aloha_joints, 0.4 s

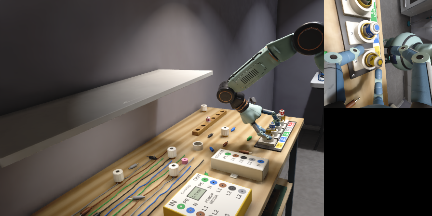R joints -2 23 97 -20 90 -142, 340 -71 68, -60 -36 -71, -76 55 36, 64, tips 0 -40 147, 33 19 146, -35 21 147. Torso joints 164. Base. Camera 96 958 514, 59 -75 -30, -80 -59 -9
[-0.040, 0.407, 1.688, -0.350, 1.565, -2.478, 0.45, 0.000, -0.040, 0.147, 0.033, 0.019, 0.146, -0.035, 0.021, 0.147, 0.164, 0.000, 0.000, 0.000]

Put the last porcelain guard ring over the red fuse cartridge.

[0.030, 0.340, 1.579, -0.126, 1.545, -2.198, 0.45, 0.000, -0.041, 0.147, 0.033, 0.019, 0.146, -0.035, 0.020, 0.147, 0.164, 0.000, 0.000, 0.000]
